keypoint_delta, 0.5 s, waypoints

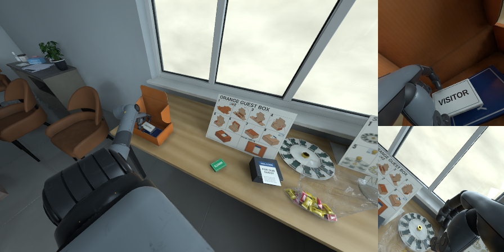R 520 310 116, 15 93 35, 31 -38 87, 30, tips 17 24 123, 26 70 125, 6 70 124, -15 70 121. L -312 618 651, 2 100 3, -37 3 -93, 30, tips 18 -14 109, 27 -78 109, 6 -45 64, -14 -42 56. Base. Head 42 44. Camera 1448, 0 69 72, 100 0 0

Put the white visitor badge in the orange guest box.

R500500501t500499500i500500501m500500500r500500500 L504536501505500516494501487t501492499i499508498r500500500 B500500500
